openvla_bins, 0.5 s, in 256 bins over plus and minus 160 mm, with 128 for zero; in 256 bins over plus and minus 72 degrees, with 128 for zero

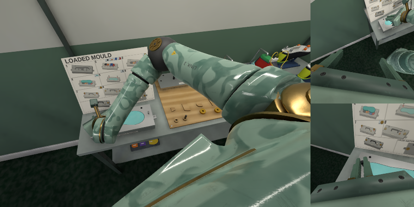R -267 61 566, -55 -12 83, 74 -54 41, 9. L -449 130 140, -15 8 98, 88 45 10, 110. Base. Head -37 52. Camera 590, 0 -62 -79

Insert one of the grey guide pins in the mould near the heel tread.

121 108 146 128 128 128 0 128 128 128 128 128 128 255 128 128 128 128 128
